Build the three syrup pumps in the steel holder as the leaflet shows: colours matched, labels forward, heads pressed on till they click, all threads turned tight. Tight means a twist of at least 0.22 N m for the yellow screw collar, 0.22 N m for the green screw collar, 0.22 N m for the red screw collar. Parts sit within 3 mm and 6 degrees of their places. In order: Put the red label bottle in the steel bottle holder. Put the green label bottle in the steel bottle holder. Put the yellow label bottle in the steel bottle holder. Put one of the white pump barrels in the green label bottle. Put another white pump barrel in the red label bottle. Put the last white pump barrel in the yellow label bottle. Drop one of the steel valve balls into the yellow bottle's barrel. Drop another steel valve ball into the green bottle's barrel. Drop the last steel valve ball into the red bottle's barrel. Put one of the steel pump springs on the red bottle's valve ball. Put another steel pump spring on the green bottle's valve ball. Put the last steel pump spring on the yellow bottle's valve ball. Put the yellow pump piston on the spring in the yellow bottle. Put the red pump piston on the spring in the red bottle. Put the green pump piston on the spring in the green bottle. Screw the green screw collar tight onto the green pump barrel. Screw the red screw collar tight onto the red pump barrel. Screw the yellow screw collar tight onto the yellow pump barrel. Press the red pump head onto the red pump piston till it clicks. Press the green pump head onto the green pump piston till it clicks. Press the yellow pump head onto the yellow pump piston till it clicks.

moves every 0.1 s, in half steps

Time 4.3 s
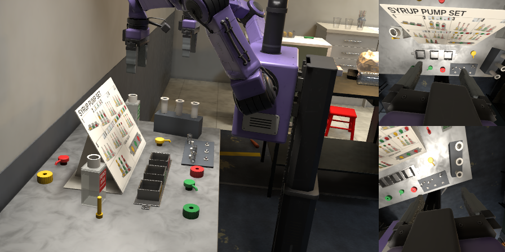C521 R507586670500600500523500597094e570548723 L465587600500600500523500597094e514524532

R485512507500498500484 L494508476500500500484
R462528521 L482520453
R427552540500496500500 L465536413
R400570554500494500500 L450548378500498500500e493528412
R381586564500492500500 L442558350e494538396
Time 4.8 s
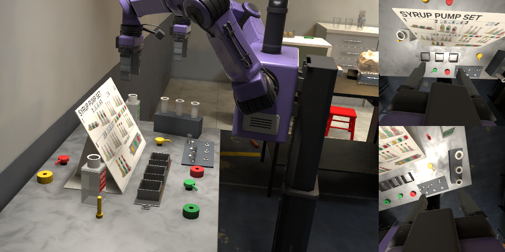C521 R497593676500600499520501598078e566550723 L460592586500600500522500597078e514525525

R371594569502490500500 L439564338e493548392
R368600573502490502500 L438572336500498500500e496554398
R366602575502490502500 L441578338e496560404
R368604577500490504500 L443590344e495564414
R370606575500490504500 L446604354e492568424
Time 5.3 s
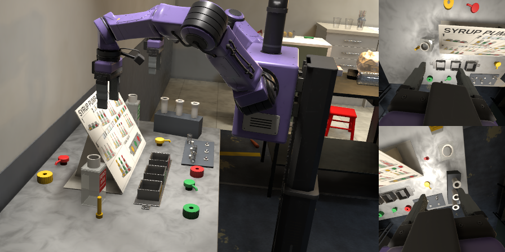C521 R471612690501600499514500599078e550558721 L448607556500600501521499598078e513536505

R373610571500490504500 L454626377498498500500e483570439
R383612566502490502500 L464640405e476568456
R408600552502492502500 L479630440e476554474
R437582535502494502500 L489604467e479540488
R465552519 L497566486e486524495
